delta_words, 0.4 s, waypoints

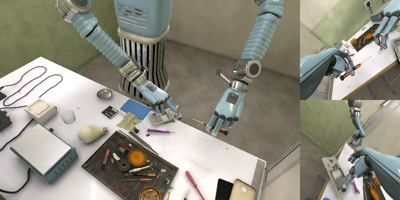R 70 625 520, 5 99 -14, 80 -12 -59, 99, tips 16 31 127, 25 147 128, 7 147 127, -9 63 71, -21 60 63. L 265 591 425, 1 100 0, 54 -1 84, 6, tips 17 -78 127, 26 -100 127, 6 -100 127, -10 -64 58, -22 -62 51. Camera 679, 1 72 69, 100 -2 0

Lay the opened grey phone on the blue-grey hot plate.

R right 8 up 4 away 4 tipnear 3 cw 16 tipright 4 close 1t500500500i500500500m500500500r500500500l501500500 L left 4 up 1 near 14 cw 3 tipleft 1 close 6t503483493i498509498m500509497r500500500l502500500
